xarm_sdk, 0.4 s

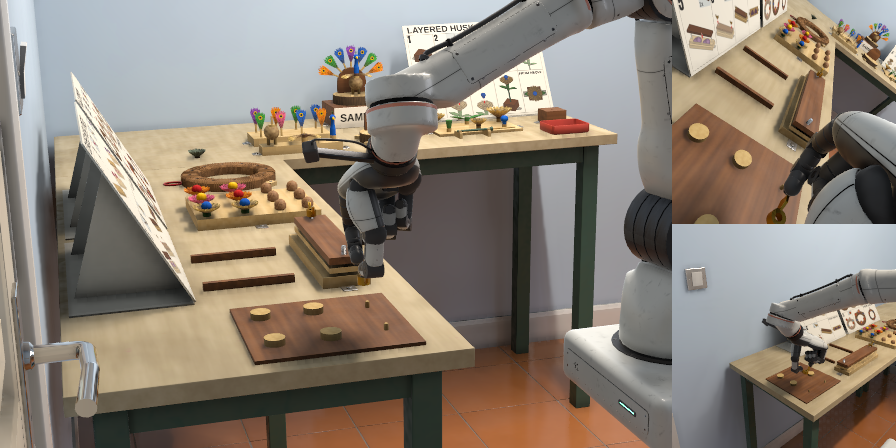R 515 -55 86, 1 -2 -100, -6 -100 2, 21, tips 23 36 155, 24 94 156, 9 63 90, -14 59 80, -31 59 73. Base. Camera 905 1393 562, -23 -94 -26, -97 24 -3
arm.set_servo_cartesian([515.2, -55.2, 85.6, 178.9, -0.7, -3.6])
arm.set_gripper_position(131)
arm.move_thumb(23.4, 36.3, 154.7)
arm.move_index(24.3, 94.2, 156.5)
arm.move_middle(9.1, 63.0, 90.4)
arm.move_ring(-14.0, 59.0, 80.4)
arm.move_little(-30.9, 59.1, 72.6)
base.move(0.0, 0.0, 0.0)

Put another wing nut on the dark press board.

arm.set_servo_cartesian([502.9, -145.5, 99.6, 178.7, -0.5, -2.3])
arm.set_gripper_position(39)
arm.move_thumb(23.8, 42.4, 152.7)
arm.move_index(25.1, 89.6, 154.5)
arm.move_middle(9.1, 63.7, 88.8)
arm.move_ring(-14.2, 60.9, 78.8)
arm.move_little(-30.4, 59.2, 71.9)
